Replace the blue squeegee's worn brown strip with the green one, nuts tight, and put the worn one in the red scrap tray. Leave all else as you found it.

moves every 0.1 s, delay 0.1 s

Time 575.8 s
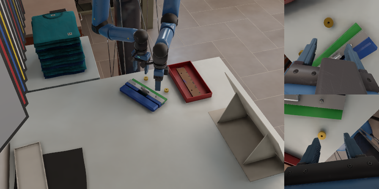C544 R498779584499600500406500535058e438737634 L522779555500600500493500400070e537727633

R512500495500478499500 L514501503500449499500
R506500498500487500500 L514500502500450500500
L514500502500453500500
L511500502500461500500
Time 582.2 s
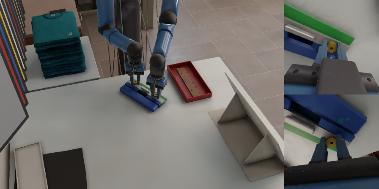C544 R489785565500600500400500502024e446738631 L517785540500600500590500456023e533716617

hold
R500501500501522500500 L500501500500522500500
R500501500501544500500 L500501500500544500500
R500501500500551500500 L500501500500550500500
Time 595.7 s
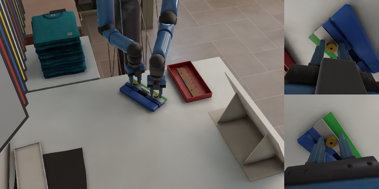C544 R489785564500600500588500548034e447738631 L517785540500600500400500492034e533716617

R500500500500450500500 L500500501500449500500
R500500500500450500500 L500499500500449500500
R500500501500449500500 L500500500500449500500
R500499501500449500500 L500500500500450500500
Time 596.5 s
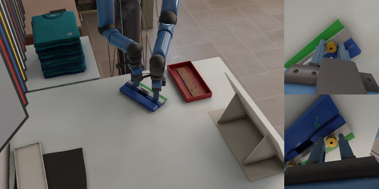C544 R489785564500600501452500588034e447738631 L517785539500600500508500400034e533716617

R500500500500453500500 L500500500500453500500
R500500500500471499500 L499500500500471500500
R500499500500490499500
L500500500500499500500
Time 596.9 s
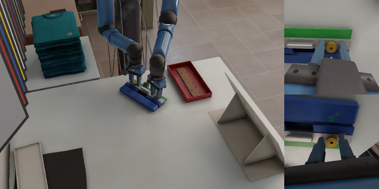C544 R489785564500600501409500542034e447738631 L517785540500600500566500425034e533716617

hold
R500500500499500500479 L500499500500500500480
hold
hold
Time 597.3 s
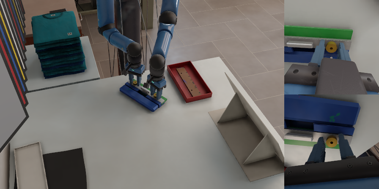C544 R489785564500600500408500540034e447738631 L517785540500600500567500426034e533716617

hold
hold
hold
R500500500500504500500 L500500501500504500500
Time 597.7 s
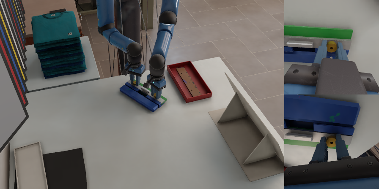C544 R489785564500600500408500540023e446738631 L517785539500600500567500425025e533716617

R500500500500522500500 L500500501500522500500
R500500500501541500500 L500500501500541500500
R500500500501549500500 L500500500500549500500
R500500500500551500500 L500500500500550500500
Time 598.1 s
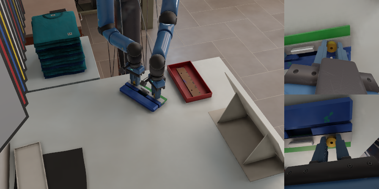C544 R489785564500600500427500568023e447738631 L517785540500600500539500408025e533716617

R500500500500551500500 L501500500500551500500
R500500500500551500500 L501500500500551500500
R499500501500551500500 L501500500500551500500
R499500501500551500500 L500500500500551500500
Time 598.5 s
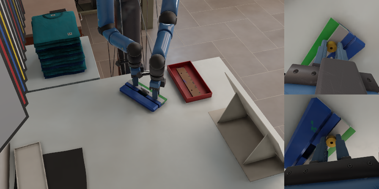C544 R489785564500600500496500600023e447738631 L517785540500600500462500407025e533716617

R499500501501551500500 L500500500500551500500
R499500501501550500500 L500500500500550500500
R500500501501550500500 L500500499500550500500
R500500501501551500500 L500500499500551500500
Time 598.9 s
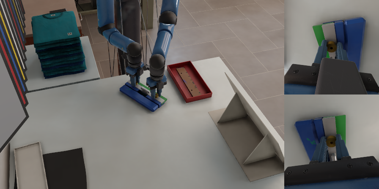C544 R489785564500600500568500573023e446738631 L517785540500600500408500461025e533716617

R500500501501551500500 L500500499500551500500
R500500501501551500500 L500500499500551500500
R500500501501551500500 L500500500500551500500
R500500501500551500500 L500500500500551500500
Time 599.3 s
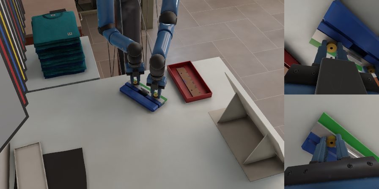C544 R489785564500600500600500504023e447738631 L517785540500600500407500538025e533716617

R500500501500551500500 L500500500500551500500
R500500501500551499500 L499500500500551500500
R500500501500550499500 L499500500500551500500
R500500501500550500500 L499500500500551500500
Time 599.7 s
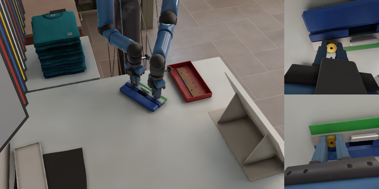C544 R489785564500600500573500432023e447738631 L517785540500600500461500592025e533716617

R500500500500551500500 L499500500500550500500
R500500500500551499500 L499500500500551500500
R500500500500551499500 L500500500500551500500
R500500500500551500500 L500500500500551500500
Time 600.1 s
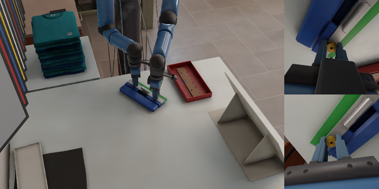C544 R489785564500600500504500400023e447738631 L517785540500600500538500593025e533716617

R500500500500551500500 L500500501500551500500
R500500500500547500500 L500500501500547500500
R500500500500529500500 L500500501500529500500
R500500500500510500500
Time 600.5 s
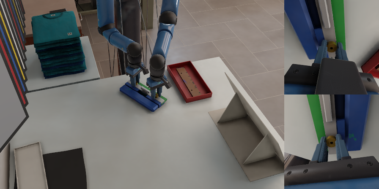C544 R489786564500600500434500425023e447738631 L517785539500600500591500541025e533716617

hold
hold
R500500500500500500511 L500500501500500500510
hold
hold
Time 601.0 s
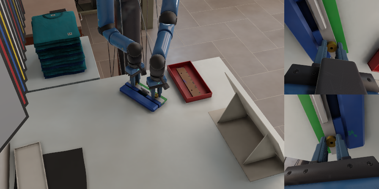C544 R489786564500600500427500431023e447738631 L517785539500600500595500533025e533716617

hold
hold
hold
R500500500500488500500 L500500500500488500500
R500500500500467500500 L500500500500467500500
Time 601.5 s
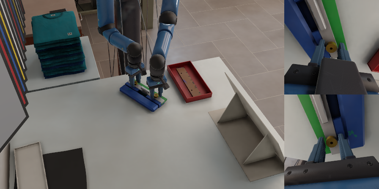C544 R489786564500600500427500431034e447738631 L517785540500600500594500533035e533716617

R500499500500454500500 L500499500500454500500
R500499500500450500500 L500499500500450500500
R500500500500449500500 L500500500500449500500
R500500500500449500500 L500500500500449500500
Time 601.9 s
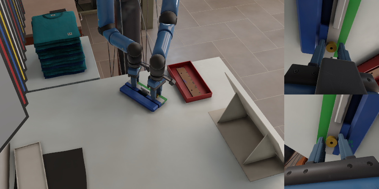C544 R489785564500600500481500402034e447738631 L517785540500600500557500582035e533716617

R500500501500449500500 L500500500500449500500
R500500501500449500500 L500500500500449500500
R500500500500449500500 L500500500500449500500
R500499500500450500500 L500499500500450500500
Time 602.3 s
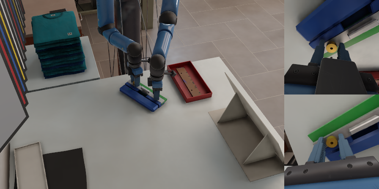C544 R489786564500600500557500418034e446738631 L517785540500600500482500598035e533716617

R500499500500450500500 L500499500501450500500
R500500500500449500500 L500500500501449500500
R500500500500449500500 L500500500500449500500
R500500500500449500500 L500500501500449500500
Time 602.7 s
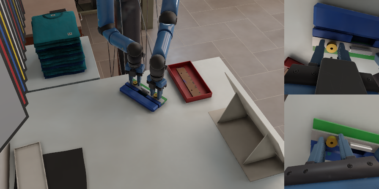C544 R489786564500600500598500481034e446738631 L517785539500600500418500557035e533715617

R500500500500449500500 L500500501500449500500
R500500500500450500500 L500499500500449500500
R500499500500450500500 L500499500500450500500
R500499500500449500500 L500500500500450500500
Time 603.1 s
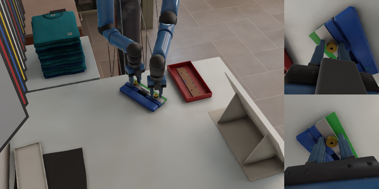C544 R489786564500600500583500556034e446738631 L517785540500600500402500482035e533716617

R500500500500449500500 L500500500500449500500
R500500500500449501500 L500500500500449500500
R500500500500449500500 L500500500500449500500
R500500501500449500500 L500500500500449500500
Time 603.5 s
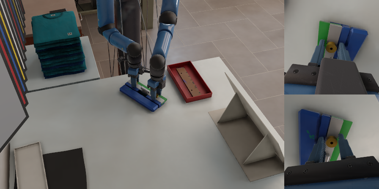C544 R489786564500600500519500598034e447738631 L517785540500600500443500418035e533716617

R500500501500450500500 L500499500500449500500
R500499500500450500500 L500499500500450500500
R500499500500449500500 L500500501500450499500
R500500500499449500500 L500500501500449499500
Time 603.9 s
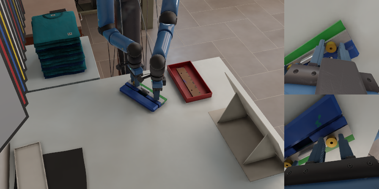C544 R489786564500600500444500583034e447738631 L517785539500600500517500401035e533716617

R500500500499461500500 L499500500500461500500
R500500500500482500500 L500500500500482500500
hold
hold
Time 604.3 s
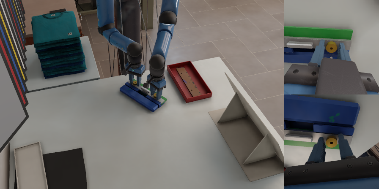C544 R489786564500600500409500541034e447738631 L517785540500600500566500425035e533715617

R500499500500500500500
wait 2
R500500500500500500480 L499499500500500500479
hold
L500500500
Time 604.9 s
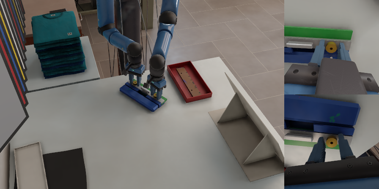C544 R489785564500600500409500540034e447738631 L517785540500600500567500425035e533716617

hold
hold
hold
hold
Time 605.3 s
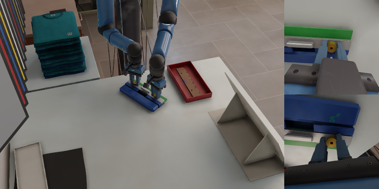C544 R489785564500600500409500540025e447738631 L517785540500600500567500425023e533715617

hold
R500500500500512500500 L500500500500511500500
R500500500500533500500 L500500500500532500500
R500500500500546500500 L500500500500547501500
R500500500500550500500 L500500500500550501500
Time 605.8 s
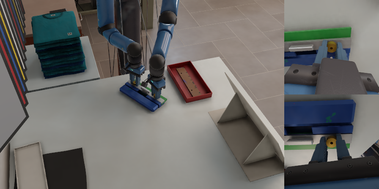C544 R489786564500600500421500561024e447738631 L517785540500600500548500412023e533715617

R500500500500551500500 L500500500500550500500
R500500500500551500500 L500500500500551500500
R500500500500551500500 L500500500500551500500
R500500500500551500500 L500500500500551500500
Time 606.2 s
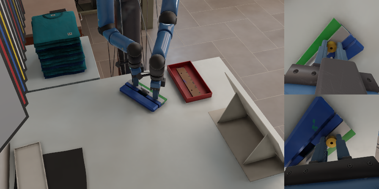C544 R489786564500600500486500599024e447738631 L517785540500600500472500404023e533716617

R500500500500551500500 L500500500500551500500
R500500500500550500500 L500500500500551500500
R500500500500550500500 L500500500500551500500
R500500500500551500500 L500500500500550500500
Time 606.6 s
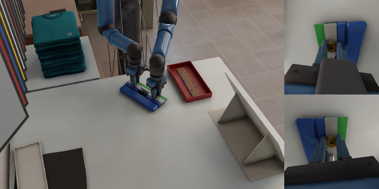C544 R489786564500600500560500580024e447738631 L517785540500600500412500452023e533716617

R500500500500551500500 L500500500500551500500
R500500500500551500500 L500500500500551500500
R500500500500551500500 L500500500500551500500
R500500500500551500500 L500500500500551500500
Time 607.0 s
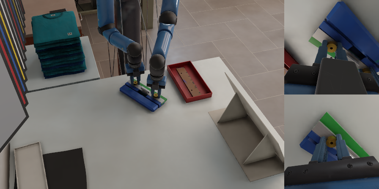C544 R489786564500600500599500514024e447738631 L517785540500600500404500528023e533716617

R500500500500551500500 L500500500500551500500
R499500500500551500500 L500500500500551500500
R499500500500550500500 L500500500500550500500
R499500500500551500500 L500500500500550500500
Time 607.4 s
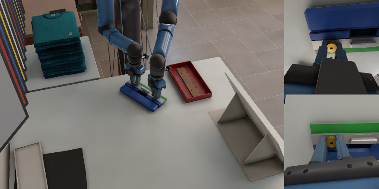C544 R489786564500600500579500439024e447738631 L517785540500600500452500588023e533716617

R499500500500551500500 L500500500500551500500
R499500500500551500500 L500500500500551500500
R499500500500551500500 L500500500500551500500
R499500500500551500500 L500500500500551500500
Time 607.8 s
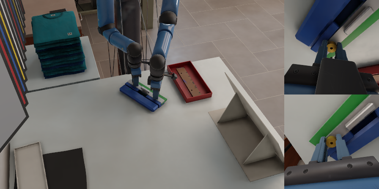C544 R489786564500600500514500401024e447738631 L517785540500600500528500596023e533716617

R499500500500551500500 L500500500500551500500
R499500500500551500500 L500500500500551500500
R499500500500539500500 L500500500500539500500
R499500500500518500500 L500500500500518500500
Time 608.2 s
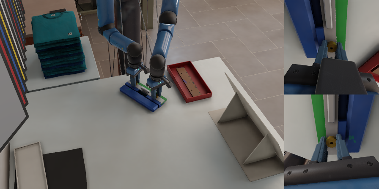C544 R489786564500600500439500421024e447738631 L517785540500600500588500548023e533716617

hold
hold
R499500501500500500510 L500500500500500500511
hold
hold
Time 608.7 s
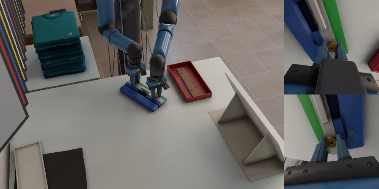C544 R489786564500600500427500432024e447738631 L517786540500600500594500533023e533716617

hold
hold
hold
R501500500500496500500 L500500500500496500500
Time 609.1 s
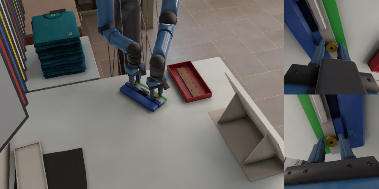C544 R489786565500600500427500432034e446738632 L517786539500600500594500533034e533716617

R501500500500478500500 L500500500500478500500
R500499500500459500500 L500499501500459500500
R500499500500450500500 L500499501500451500500
R500500500500449500500 L499500500500450500500
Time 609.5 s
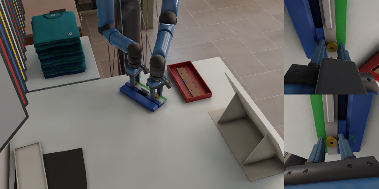C544 R489786564500600500453500411034e446738631 L517786540500600500578500562034e533716617

R500500500500449500500 L499500500500449500500
R500500500500449500500 L500500500500449500500
R500500500500450500500 L500500500500450500500
R500500500500450500500 L500499500500449500500
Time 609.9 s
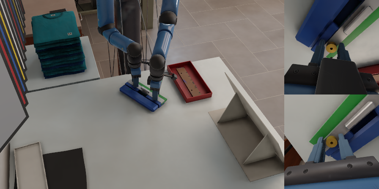C544 R489786564500600500530500405034e446738631 L517786540500600500512500599034e533716617

R500500500500449500500 L500499500500449500500
R500499500500449500500 L500500500501449500500
R500499500500449500500 L500500500501449500500
R500500500500449500500 L500500500500449500500
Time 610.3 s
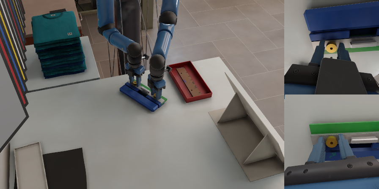C544 R489786564500600500589500454034e446738631 L517786540500600500438500579034e533716617

R500500500500449500500 L500500501500450500500
R500500500500449500500 L500500501500450500500
R500500500500450500500 L500499500500449500500
R500500500500450500500 L500499500500449500500
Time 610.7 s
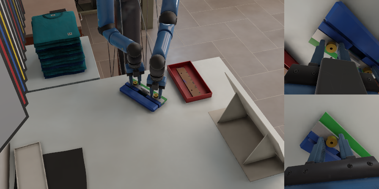C544 R489786564500600500595500530034e447738631 L517786540500600500401500512034e533716617

R500499500500449500500 L500500500500449500500
R500499501500449500500 L500500500500449500500
R500500501499449500500 L500500500500449500500
R499500500499449500500 L500499500500450500500
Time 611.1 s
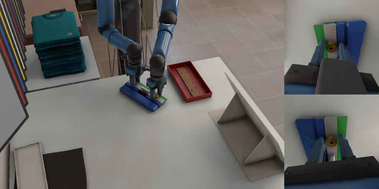C544 R489786564500600500546500589034e447738631 L517786540500600500422500438034e533716617

R500500500500450501500 L500499500500450500500
R500500500500450501500 L500500500500449500500
R500500500500449500500 L500500500500449500500
R500499500500449500500 L500500500500449500500
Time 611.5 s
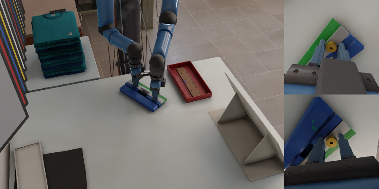C544 R489786564500600500470500595034e447738631 L517786540500600500488500401034e533716617

R500499500500449500500 L500500500500449500500
R500500500500453500500 L500500501500453500500
R500500500500471500500 L500499500500472500500
L500500500500491500500
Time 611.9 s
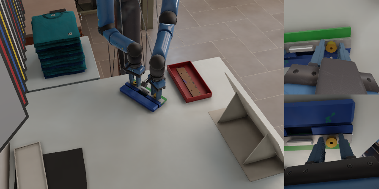C544 R489786564500600500412500548034e447738631 L517786540500600500560500420034e533716617

hold
L500500501500500500500
hold
R500500501500500500479 L500499500500500500480
hold
